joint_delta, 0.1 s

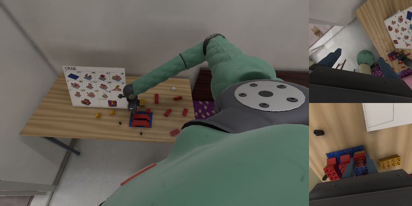R joints 65 53 -104 113 60 -66 20, 590 -250 761, 0 0 -100, 74 -67 0, 31. L joints 109 57 -95 107 103 -98 50, 734 324 1314, 0 0 -100, 0 -100 0, 110. Torso joints 803. Head -39 54. Camera 120 -45 1551, 44 -37 -82, -63 -78 1

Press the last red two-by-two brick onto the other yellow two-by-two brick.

R500500500500500500500470 L500501500501500500500500 E500500
